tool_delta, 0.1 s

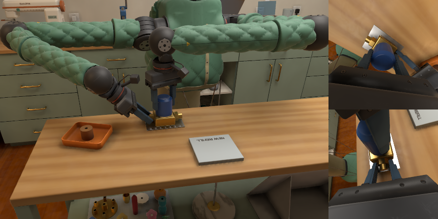R -60 451 784, 70 70 11, 16 0 -99, 32. L -5 404 793, 0 100 0, -85 0 -52, 56. Base. Camera 478, 0 47 88, 100 1 0

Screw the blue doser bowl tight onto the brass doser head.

R500500500500500500486 L500500500500500556488 B500500500
